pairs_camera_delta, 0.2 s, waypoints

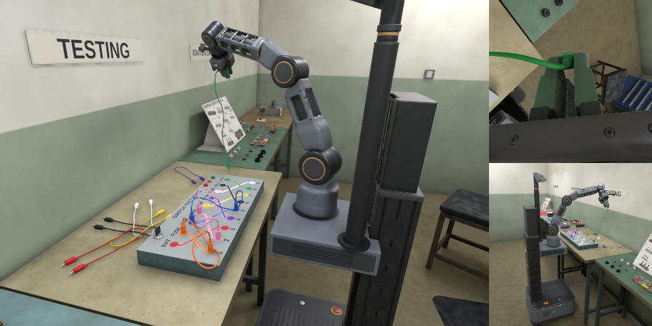R -74 -378 1251, 20 48 86, 42 -83 37, 11. Base. Camera 532, 2 -94 -34

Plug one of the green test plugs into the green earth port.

position x=-13 y=+16 z=+32 rotation rx=+0.7 ry=+2.4 rz=+8.2 grip=-11 | base forward=+0 left=+0 turn_left=+0.0
